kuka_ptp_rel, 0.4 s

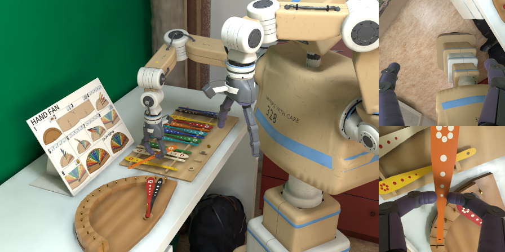R joints 101 60 -114 106 -73 0 30, 352 -405 799, 0 0 -100, -28 96 0, 12, tips 0 -15 130, 0 14 130. L joints 165 0 -144 84 -52 77 -106, 373 168 1168, 0 0 -100, 0 -100 0, 126, tips 0 75 146, 0 -74 147. Torso joints 438. Base. Camera 887 960 1678, -39 -80 -46, -90 44 0

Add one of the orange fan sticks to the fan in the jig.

R: PTP_REL {A1 0.13, A2 -21.32, A3 -2.25, A4 -16.20, A5 3.60, A6 7.59, A7 -29.32}
R: GRIP(0.0)
R: SET_thumb({thumb_x 0.0, thumb_y 1.2, thumb_z -0.2})
L: PTP_REL {A1 0.22, A2 -0.18, A3 -0.05, A4 -0.15, A5 -0.05, A6 0.30, A7 -0.07}
SET_torso({t1 -1.1})
